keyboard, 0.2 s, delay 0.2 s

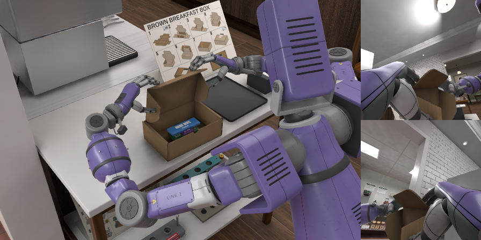R 63 718 1188, -74 43 -51, -55 -83 9, 73, tips 15 3 124, 21 92 125, 4 91 125, -13 91 121. L -97 718 1076, 74 43 53, -10 83 -54, 74, tips 15 -2 125, 21 -91 125, 4 -91 125, -13 -91 121. Base. Camera 1783, -1 60 80, 100 2 0

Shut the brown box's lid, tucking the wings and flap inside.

R> d8 f11 s11 i5 q3 j4 L> d8 f10 s12 i5 e3 j3 x1
